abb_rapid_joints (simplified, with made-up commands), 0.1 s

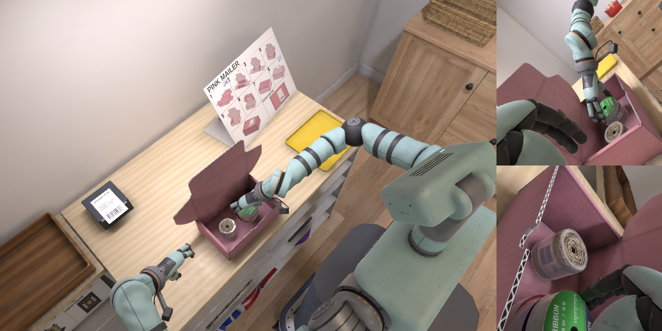R joints 74 24 -78 93 57 -65 48, 483 77 59, 23 -13 -97, 50 87 0, 76, tips 13 -7 104, 17 82 106, 3 81 106. L joints 20 74 -2 94 150 -94 -36, 431 363 203, 7 -25 -97, -24 93 -26, 47, tips 13 -10 105, 18 -69 105, 4 -70 105. Torso joints 272. Base. Camera 102 430 1131, 39 -37 -84, -71 -70 -2
T_ROB_R: MoveAbsJ [73.6,24.5,-77.7,93.0,57.0,-65.1,47.7], v10, fine, tool0;
T_ROB_R: g_MoveTo 76.3;
T_ROB_R: Set_thumb [13.0,-7.3,103.9];
T_ROB_R: Set_index [16.9,82.2,106.4];
T_ROB_R: Set_middle [3.4,81.0,105.5];
T_ROB_L: MoveAbsJ [20.4,73.6,-2.3,93.9,149.9,-94.4,-35.8], v10, fine, tool0;
T_ROB_L: g_MoveTo 47.4;
T_ROB_L: Set_thumb [12.9,-9.5,104.8];
T_ROB_L: Set_index [17.8,-69.5,105.3];
T_ROB_L: Set_middle [3.8,-69.5,105.3];
Set_torso [271.6];
Set_base [0.0,0.0,0.0];

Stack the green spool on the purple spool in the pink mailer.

T_ROB_R: MoveAbsJ [76.6,26.2,-77.1,96.2,60.7,-68.1,50.1], v150, fine, tool0;
T_ROB_R: g_MoveTo 80.1;
T_ROB_R: Set_thumb [13.0,-11.0,103.0];
T_ROB_R: Set_index [16.9,87.2,105.4];
T_ROB_R: Set_middle [3.3,90.0,105.5];
T_ROB_L: MoveAbsJ [20.4,73.6,-2.3,93.9,149.8,-94.4,-35.8], v10, fine, tool0;
T_ROB_L: g_MoveTo 47.9;
T_ROB_L: Set_thumb [13.0,-9.2,104.8];
T_ROB_L: Set_index [17.7,-69.8,105.3];
T_ROB_L: Set_middle [3.9,-69.5,105.3];
Set_base [0.0,-0.1,0.0];
